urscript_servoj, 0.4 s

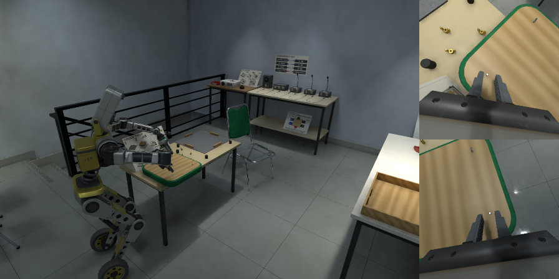R joints 85 30 -110 111 -136 63 83, 471 -63 736, 51 13 -85, 25 -97 0, 26. L joints 80 48 -98 72 -80 42 -22, 600 258 736, 40 -35 -85, -65 -76 0, 25. Torso joints 288. Base. Camera -155 -1639 1720, 48 78 -40, 85 -52 0
servoj([1.4875, 0.5310, -1.9198, 1.9382, -2.3749, 1.0944, 1.4446]) # right
rq_move(195) # right
servoj([1.3894, 0.8344, -1.7161, 1.2644, -1.3958, 0.7386, -0.3822]) # left
rq_move(197) # left
set_torso([0.288])
set_base([0.000, 0.000, 0.0000])

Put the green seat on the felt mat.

servoj([1.4233, 0.4960, -1.9305, 1.8412, -2.4205, 1.0426, 1.4325]) # right
servoj([1.3261, 0.7665, -1.7030, 1.1634, -1.3764, 0.7020, -0.4353]) # left
set_base([0.000, 0.000, 0.0005])
